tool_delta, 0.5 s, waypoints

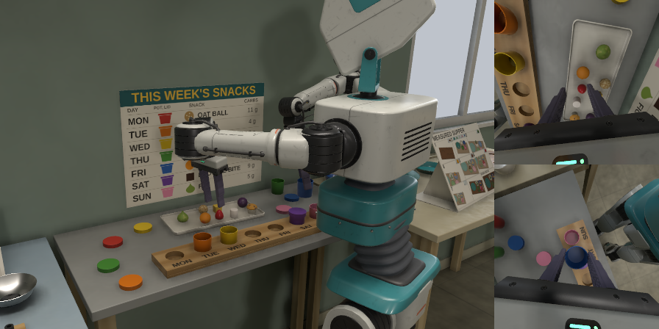R 204 479 1350, 24 97 2, 6 0 -100, 52. L -97 547 1346, 12 99 12, -72 1 69, 52. Base. Camera 633, 1 30 95, 100 -2 0

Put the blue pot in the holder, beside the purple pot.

R412553507500499500494 L564577500494493469500
